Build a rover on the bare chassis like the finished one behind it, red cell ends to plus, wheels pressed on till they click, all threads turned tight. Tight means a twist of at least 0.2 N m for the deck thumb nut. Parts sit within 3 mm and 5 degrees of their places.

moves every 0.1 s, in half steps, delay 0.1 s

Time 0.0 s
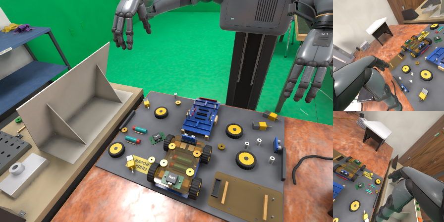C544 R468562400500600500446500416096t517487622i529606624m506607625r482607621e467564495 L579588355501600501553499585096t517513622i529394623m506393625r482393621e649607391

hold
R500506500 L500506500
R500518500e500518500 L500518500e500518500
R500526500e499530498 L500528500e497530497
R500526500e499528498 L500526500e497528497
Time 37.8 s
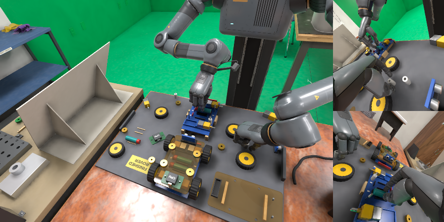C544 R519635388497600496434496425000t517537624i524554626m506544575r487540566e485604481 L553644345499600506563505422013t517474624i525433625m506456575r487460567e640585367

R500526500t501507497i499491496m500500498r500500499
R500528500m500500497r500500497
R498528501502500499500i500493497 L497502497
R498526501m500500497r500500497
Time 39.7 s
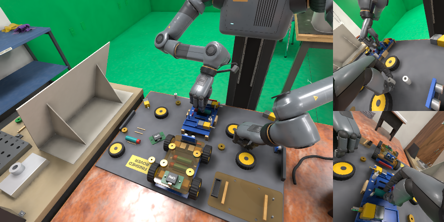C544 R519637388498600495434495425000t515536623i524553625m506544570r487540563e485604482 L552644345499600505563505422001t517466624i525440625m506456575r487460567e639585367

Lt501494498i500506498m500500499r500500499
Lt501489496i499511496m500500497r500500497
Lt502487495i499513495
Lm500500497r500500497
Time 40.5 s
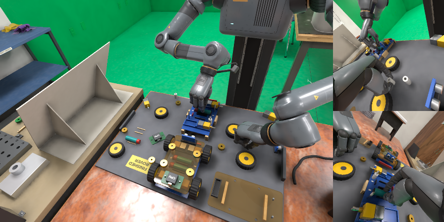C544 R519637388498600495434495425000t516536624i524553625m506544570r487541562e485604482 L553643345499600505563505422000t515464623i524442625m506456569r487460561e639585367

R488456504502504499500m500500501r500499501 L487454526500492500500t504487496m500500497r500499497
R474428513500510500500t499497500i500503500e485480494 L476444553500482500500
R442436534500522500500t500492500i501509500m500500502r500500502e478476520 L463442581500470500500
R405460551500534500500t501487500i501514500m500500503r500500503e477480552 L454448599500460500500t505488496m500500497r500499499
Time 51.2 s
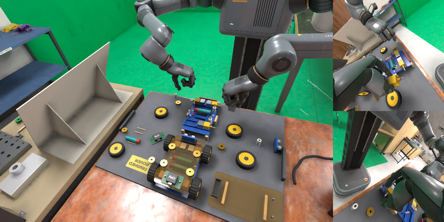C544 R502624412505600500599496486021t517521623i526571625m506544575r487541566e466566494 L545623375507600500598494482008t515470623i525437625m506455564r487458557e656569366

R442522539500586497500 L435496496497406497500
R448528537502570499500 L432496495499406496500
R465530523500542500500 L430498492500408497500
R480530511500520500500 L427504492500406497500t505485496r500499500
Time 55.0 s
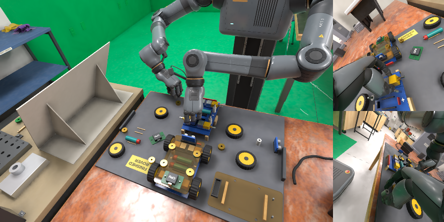C544 R492644423505600498572495431008t517529624i525561625m506544575r487541566e482589525 L507635372503599512514488598008t517471624i525437625m506455564r486457557e600588377

Rt500504500i500495500 L504506499483500504500
Rt500504500i499494500 L505510509468500508500
Rt501503499i500497499 L502510509477500506500e500502500
Rt501508497i499491496m500500498r500500499 L499510506491500502500
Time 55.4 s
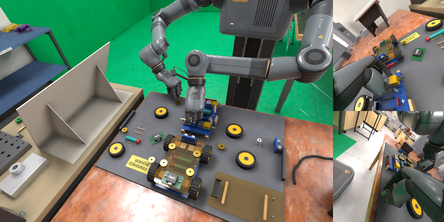C544 R492644423505600498572495431003t516532624i524557626m506544575r487541566e482589525 L508636372499600497515503599008t517471624i525437625m506455564r486457557e601589377

R500500500t502514495i499487493m500500497r500500497
Rt502516495i499486493
Rm500500497r500500497
Ri499487495m500500497r500500497
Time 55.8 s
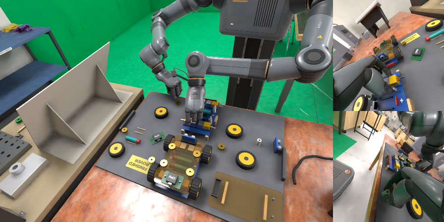C544 R492644423505600498572495431000t514533623i524555624m506544572r487541564e482589525 L508637372499600496514505599008t516471624i525437625m506455564r486457557e600589377

Rt505514496m500500497 Lt503488497i499512496
Rt505513496i499488495m500500497r500500497 L498502501t501496499i500504499
Lt500501500i500499500
Rt505512496i499488495m500500497r500501497 Lt500501500i500499500
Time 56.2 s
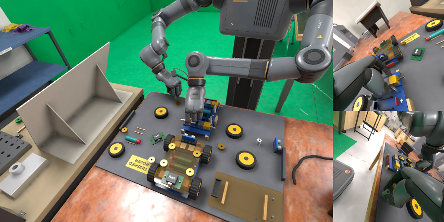C544 R492644423505600498572495431000t514534623i524555624m506544568r487541560e482589525 L508637372499600496514504599009t516472624i525437625m506455564r486457557e600589377

Rt505512497m500500497 L500502500t500502500i500498500
Rm500500497r500501498 Lt501503500i500498500
R500498500m500500497r500501498 L500498500t501506500i500495500m500500502r500501502
R500488497 L503484500t502507500i501493500m500501506r500501505
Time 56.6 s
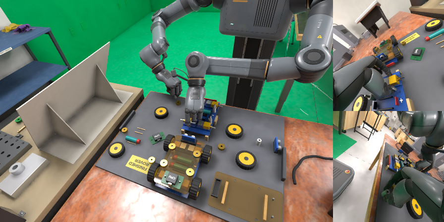C544 R492644423505600498572495431000t515533623i524555624m506544565r487542558e482589525 L508637372499600496515504599013t516474624i525434625m506455564r486457557e600589377

R504474489 L510466497500498500500t502507500i501495500m500500506r500503507
R510460464 L539452484500494500500i500498500m500500506r500502506
R518452437 L570444469500490500500t499500500m500500506r500501505e556488468
R525448413 L601452457500486500500t499498500e582492465
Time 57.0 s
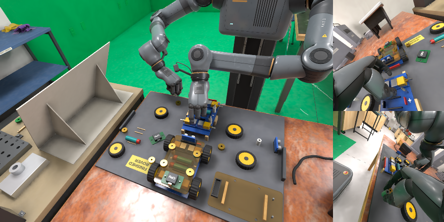C544 R493638418505600498572495431000t515533623i524555624m506544563r486542556e480589523 L513629371499600496512505599022t518481624i526428625m506456571r487460564e603588375

R529448402 L621462449500482500500r500500502e600496468
R531452395 L629474447500478500500e609498476
R530456397 L631484449499478498500m500500501e614496485
R528466403 L632498448499478498500e620494496
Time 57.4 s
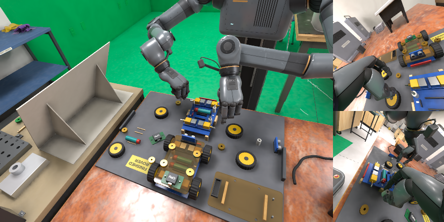C544 R500627396505600498572495431000t515533623i524555624m506544563r486542556e476592502 L539622360498600495498505600020t517479624i526429625m506456574r487460566e624587368

R526482418 L628512449502480499500e620490506
R519498444t506512496i499489496m500501500 L612532454502484499500
R509510470 L588546466499490498500
L552546482499494498500
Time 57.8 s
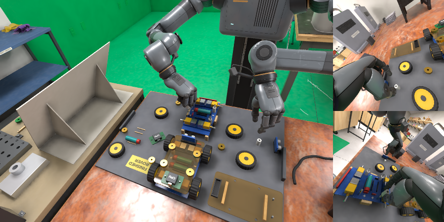C544 R504624381505600499572495431000t516533623i524556625m506545563r486542556e476593483 L564626350499600495485505599020t517479624i526429625m506456575r487460566e649586369

R499504498 L521536494
L504522499
hold
hold
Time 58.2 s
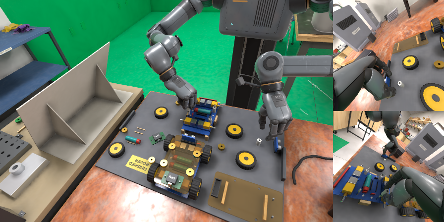C544 R504625380505600498572495431001t517534623i524557625m506545563r486542556e477594482 L569633348500600495484505599020t517479624i526429625m506456575r487460566e656586372

hold
R498506501t503511497i499487495
R498512501
R500512500
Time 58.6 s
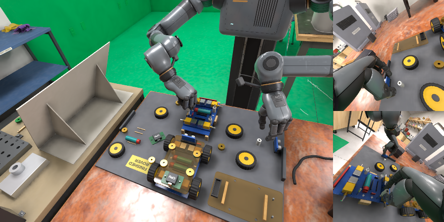C544 R504626380505600498572495431001t517533623i524556625m506545563r486542556e477594482 L569633348500600495484505599020t517479624i526429625m506456575r487460566e656586372

R500510500
hold
hold
R500502500
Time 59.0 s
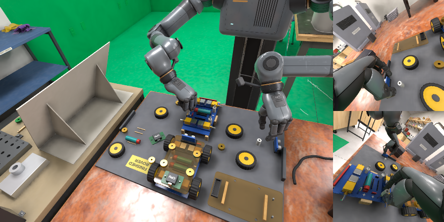C544 R504628380505600498572495431001t517533623i524556625m506545563r486542556e477594483 L569633348500600495483505599020t517479624i526429625m506456575r487460566e656586372

hold
R500502500 L500502500t500497500i500503500
R501514502 L494512499t500495500i499505500
R501528502 L490524498
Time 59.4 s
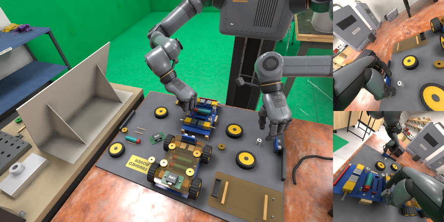C544 R504628380505600498572495431001t517533623i524556625m506545563r486542556e478595483 L569633348500600495483505598018t517478624i526430625m506456575r487460566e656586372

R500536500500502500500 L488538497t500495500i499505500
R500536500 L488546497t500496500i499505500e486512501
R500528500 L492538499t500496500i499505500
R500516500t502512496i499488495 L497524500t500496500i499506500
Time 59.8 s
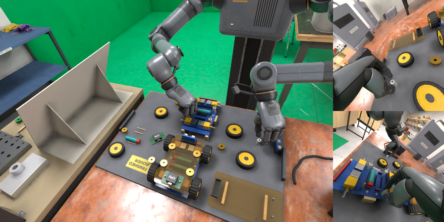C544 R504636380505600498572495430001t517533623i524556625m506545563r486542556e479597483 L566641348500600495483505599009t517472624i525436625m506456575r487460566e653589372

R500506500 L501512502t500496500i499506500
L501504502t500496500i499506500
Lt500496500i499506500
Lt501497499i500504498
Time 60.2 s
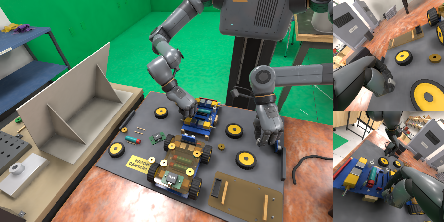C544 R504637380505600498572495430001t516533623i524556625m506545563r486542556e479598484 L566644348500600495484505599003t517469624i524442626m506456575r487460566e653590373

Lt501493498i499508497m500500498r500500499
Lt502488496i499512495m500500497r500500497
Rt503509498i499491497 L500498500t502487496i499512495
Rt501503499i500497499 L500486500t503486496i499513495m500500497r500500497
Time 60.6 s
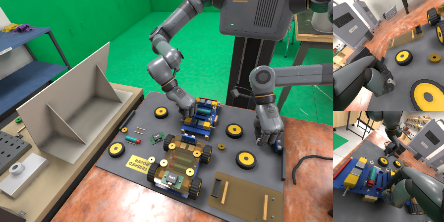C544 R504637380505600498572495430001t516533623i524556625m506545563r486542556e479598484 L566644348500600495484505599001t516467623i524444625m506456573r487460565e653590373

R498502501t500499500i500501500 L495470504500502500500t503489497i499511496m500500497r500500497
Rt500499500i500501500 L478458520500516500500t503493499i499507498m500500497
Rt500498500i500502500 L458454537500534500500t503494499i499506498m500500497r500500497
Rt500498500i500502500 L440458553500554500500m500500497e486478486
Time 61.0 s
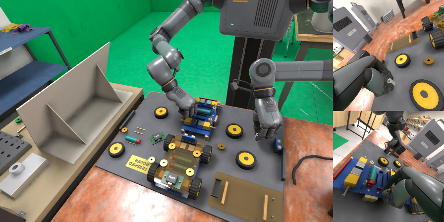C544 R504638380505600498572495430004t515532623i524558625m506545563r486542556e479598484 L563637350499600495492505600001t515467623i524444625m506456569r487460561e653589372

R500498500t501495500i501506500m500500502r500499502 L430466564500568500500m500500497r500499498e487474484
R501484502t501496500i501507499m500499505r500499505 L429470565500578500500t503493498
R497470500500502500500t501498501i500505500m500500506r500499505 L430474564500584500500t503492498i499508497m500499498r500499499
R471462493500516500500m500500506r500499506 L435478560501584502500t503490497i499509496m500499498r500499498
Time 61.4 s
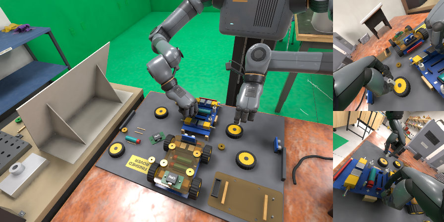C544 R504635380505600498572495430010t516528623i525564624m506544566r487541560e479597484 L548630363498600496542505590001t516467624i524444625m506456566r487459559e650584369

R442464485500532500500m500500506r500499505 L435480560501586502500t503489497i499511496e489470486
R417474480500552500500m500499505r500499504 L432480559501586502500t503488496i499512495m500500498r500499498e476466483
R403486475500570500500m500499504r500500503 L429482562503584500500t504487496i499513495r500499499
R403494475500578500500 L426482564503580500500
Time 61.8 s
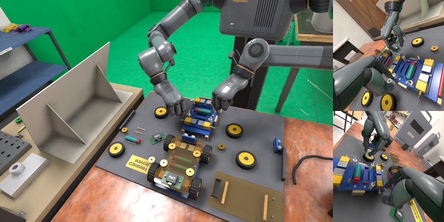C544 R490629377504600497548495412011t516528624i525565625m506544573r487540565e477594485 L533626376496600499588504548001t516467623i524444625m506455564r487458557e646578366

R406498478501582502500 L426484567501576502500
R407498477500584503500 L427492566501566502500
R409500476498584501500 L435500557501548502500
R406504476498582501500 L453508540501526502500
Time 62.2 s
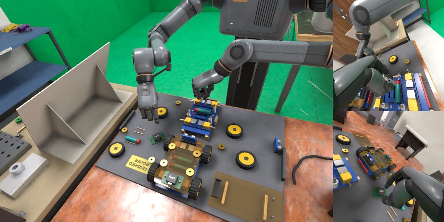C544 R469628372501600496489496401010t516528624i525565625m506544575r487540567e478596486 L518623390497600501600503497000t516466623i524444625m506455563r486457557e632573363

R406508476500578503500 L475512523
R409514476501566502500 L489508509t504489497i499511496
R420518477501550502500 Lt504493498i500507497
R445522485500528503500 Lt504495499i500506498m500500501
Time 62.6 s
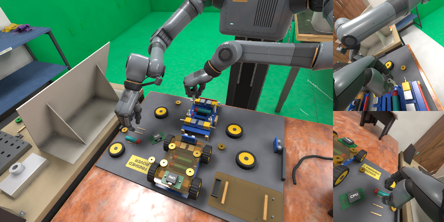C544 R449630366499600496441497420010t516528624i525565625m506544575r487540567e481598477 L512625395496600502599504490001t516467623i524444625m506455563r486457557e624574363

R471522493500510503500 Lr500500501
R489514499 L501500502t502494499m500500502
R497504500 Lr500501502
hold
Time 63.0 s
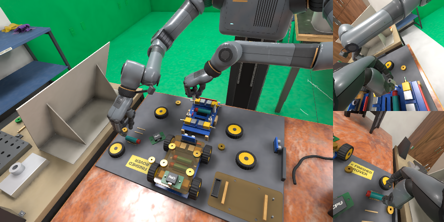C544 R443634365498600496434496425010t516528624i525565625m506544575r487540567e482597472 L512625395496600502599504490002t517468624i524443625m506455565r486457557e624575363

hold
L500506500
L498512501
L498514501
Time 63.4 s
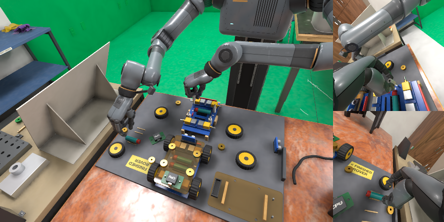C544 R443634365498600496434496425010t516528624i525565625m506544575r487540567e482597472 L512626395496600502599504490002t517468624i524443625m506455565r487458559e625575363

L500510500
hold
L501502502
hold
